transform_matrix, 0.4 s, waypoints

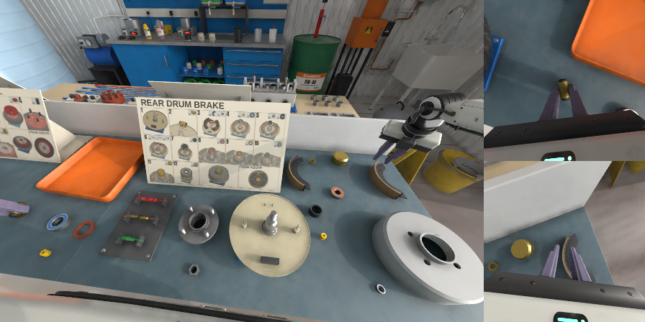R 641 -486 83, 24 -14 -96, -49 -87 0, 26. L 315 793 19, 25 12 -96, 45 -89 0, 23. Base. Head 6 47. Camera 149 9 534, 68 7 -73, 11 -99 0
right matrix: 0.835 -0.494 0.243 0.641 -0.474 -0.869 -0.142 -0.486 0.281 0.004 -0.960 0.083; gripper: 0.026
left matrix: 0.857 0.451 0.251 0.315 0.433 -0.893 0.124 0.793 0.280 0.003 -0.960 0.019; gripper: 0.023
base: 0.000 0.000 0.000
head: 0.109 0.820

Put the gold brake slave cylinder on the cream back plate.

left matrix: 0.875 0.411 0.255 0.316 0.396 -0.912 0.112 0.783 0.279 0.003 -0.960 0.044; gripper: 0.000
